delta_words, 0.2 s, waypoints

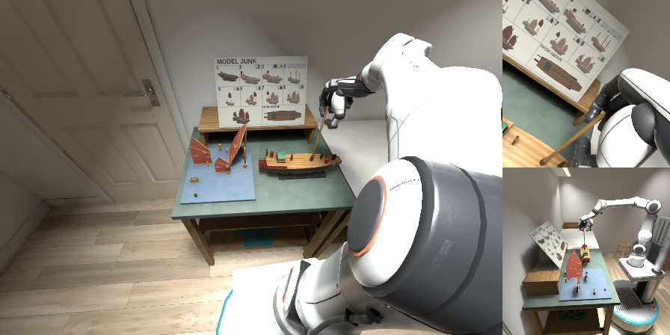R 270 368 576, -2 99 10, -7 -11 99, 13, tips 24 43 155, 25 91 157, 9 62 104, -14 57 93, -30 55 84. Base. Head -8 47. Camera 648, 0 73 68, 100 0 0

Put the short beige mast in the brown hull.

R right 0 open 1t500501500i500500500m500500501r500500500l500500501 B500500500
